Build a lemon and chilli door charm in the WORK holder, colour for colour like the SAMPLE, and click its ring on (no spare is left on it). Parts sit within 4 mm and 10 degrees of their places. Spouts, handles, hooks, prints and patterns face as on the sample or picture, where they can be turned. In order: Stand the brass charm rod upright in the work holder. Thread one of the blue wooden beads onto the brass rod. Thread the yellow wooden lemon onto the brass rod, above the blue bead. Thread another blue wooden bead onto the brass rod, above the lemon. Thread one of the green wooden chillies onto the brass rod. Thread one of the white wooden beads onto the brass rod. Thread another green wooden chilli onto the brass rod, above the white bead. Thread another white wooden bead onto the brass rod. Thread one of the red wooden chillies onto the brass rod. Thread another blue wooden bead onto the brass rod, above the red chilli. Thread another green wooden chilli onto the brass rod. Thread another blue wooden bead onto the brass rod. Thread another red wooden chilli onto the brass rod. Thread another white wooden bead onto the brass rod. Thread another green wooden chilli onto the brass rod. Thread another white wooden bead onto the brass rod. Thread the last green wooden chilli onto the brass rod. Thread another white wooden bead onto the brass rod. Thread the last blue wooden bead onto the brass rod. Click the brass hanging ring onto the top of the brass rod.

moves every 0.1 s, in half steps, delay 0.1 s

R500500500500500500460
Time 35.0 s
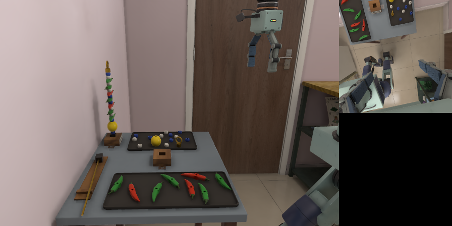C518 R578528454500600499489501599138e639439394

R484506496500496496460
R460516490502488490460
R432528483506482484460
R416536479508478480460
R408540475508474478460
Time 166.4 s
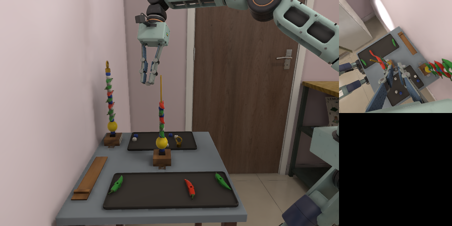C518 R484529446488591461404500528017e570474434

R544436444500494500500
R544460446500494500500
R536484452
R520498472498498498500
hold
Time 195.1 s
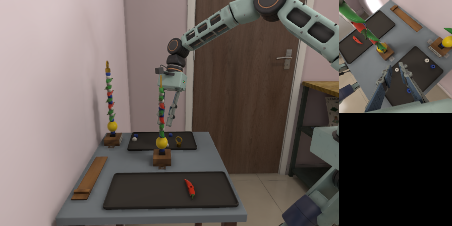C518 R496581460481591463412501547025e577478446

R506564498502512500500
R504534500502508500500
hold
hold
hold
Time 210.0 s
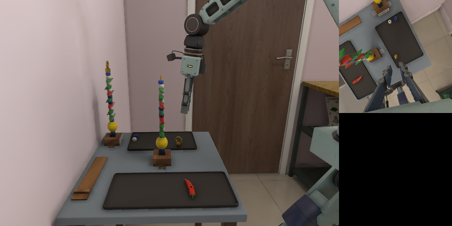C518 R514564458490599502524500597025e586453416

R476580506496526488500
R488562510498520492500
R496534508500512496500
R498510502500504500500
hold
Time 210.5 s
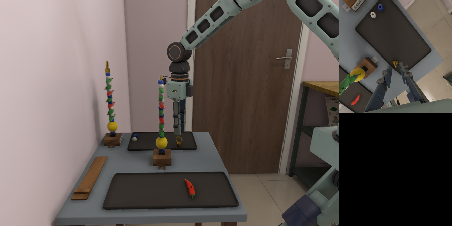C518 R509583460501600501544499590025e570465421

hold
R500518500500504500500
R500538500500508500500
R500550500500506500500
R500548500
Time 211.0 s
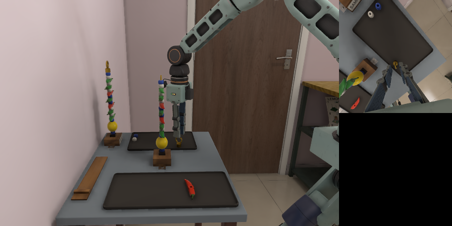C518 R509588460501600501548499588025e568468422

R500538500
R500524500
hold
hold
R500500500
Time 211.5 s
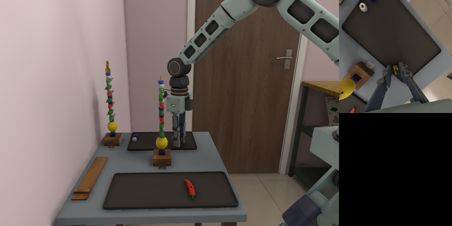C518 R509595460501600501548499588025e566471423

R500500500500500500475e504500508
hold
R500500500
hold
hold
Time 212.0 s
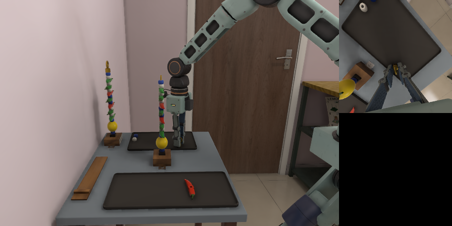C518 R509596460501600501548499588017e567471424

hold
hold
hold
R500474500500504500500
R500444500500510500500
R498418498500520500500
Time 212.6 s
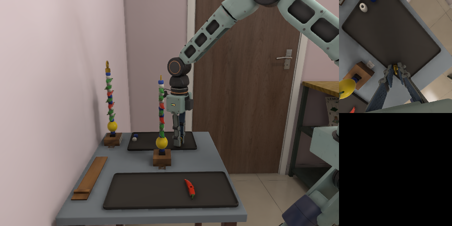C518 R509592460500600501550499587017e569468422

R496406496500530500500
R496398492500534500500
R496398490500536500500
R494400486498536498500
R494402486498534498500
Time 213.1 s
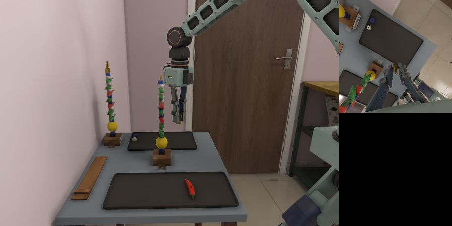C518 R508566458500600501573500568017e576458414

R494402482500534500500
R492402478500536500500
R488404474500536500500
R484408470500534500500
R480412464500534498500
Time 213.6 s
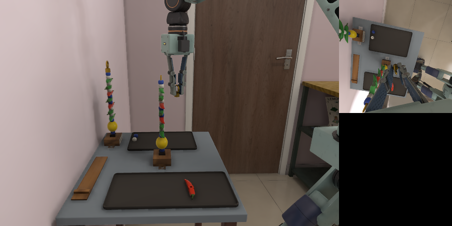C518 R506539452500600501591500541017e581453408

R474416456498534498500
R466430446498534500500
R458446440500534500500
R458470442500530500500
R462486450500524500500
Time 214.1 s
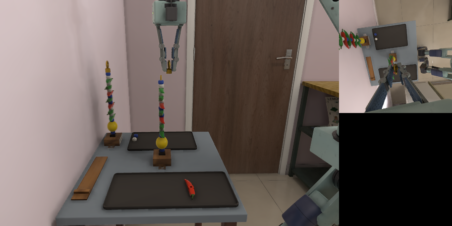C518 R497520438500600501599500510017e577455402

R478496472
hold
hold
hold
R500508500500502500500
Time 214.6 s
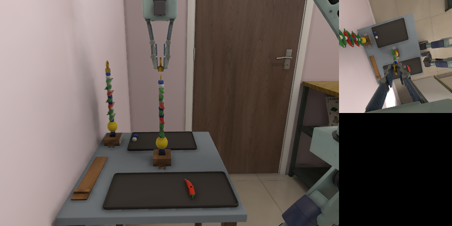C518 R494519433500600501600500502017e575456401

R500516500
R500520500
R500520500
R500524500
R500526500
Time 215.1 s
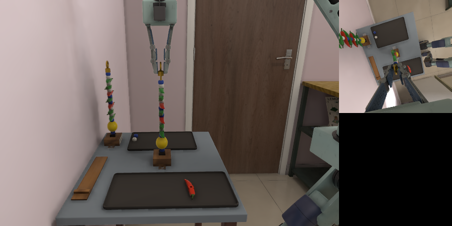C518 R494523433500600501600500501017e575456401

R500518500
hold
hold
R500502500
R500494500
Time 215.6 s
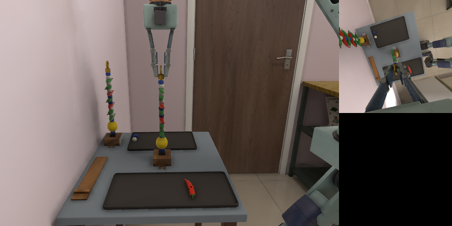C518 R494525433500600501600500501017e575456401

R500492500
hold
hold
hold
R500502500
R500506500
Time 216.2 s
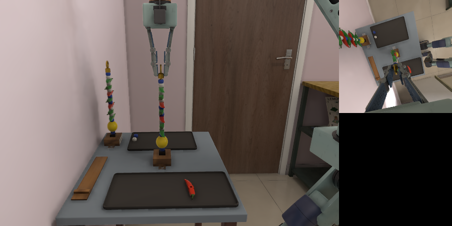C518 R494524433500600501600500501017e575456401

hold
hold
R500500500500500500528
hold
hold
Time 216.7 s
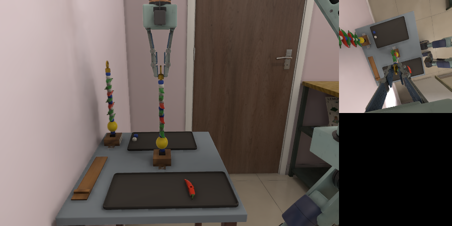C518 R494525433500600501600500501024e575456401

hold
hold
hold
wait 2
R500470500
R506440500
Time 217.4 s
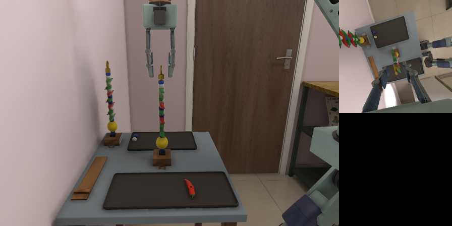C518 R494524433500600501600500501045e575456401

R532428500
R562434503
R588452503
R600472501
R592488501
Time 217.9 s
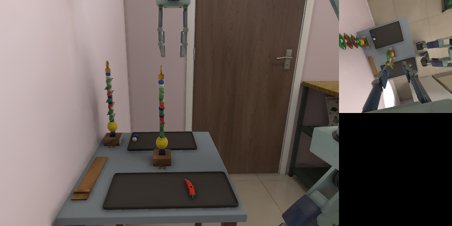C518 R508509434499600501600501501045e591446398

R572496501
R540500500
R512500500
hold
hold
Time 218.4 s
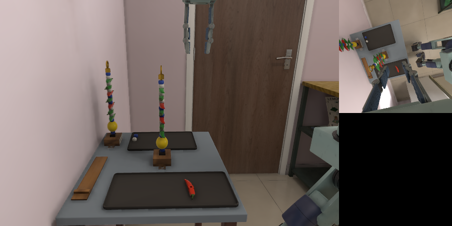C518 R521508434499600500600500501045e601443397

hold
R500500500
hold
hold
hold
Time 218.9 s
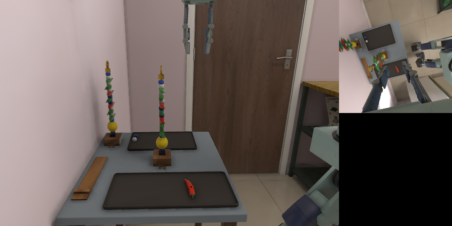C518 R521508434500600500600500501045e600443397

hold
hold
hold
hold
hold
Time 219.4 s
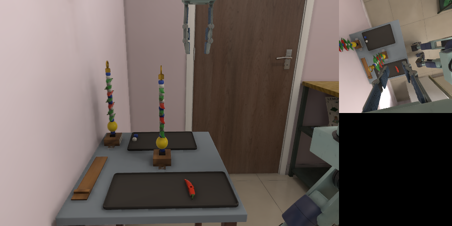C518 R521508434500600500600500501045e600443397

done
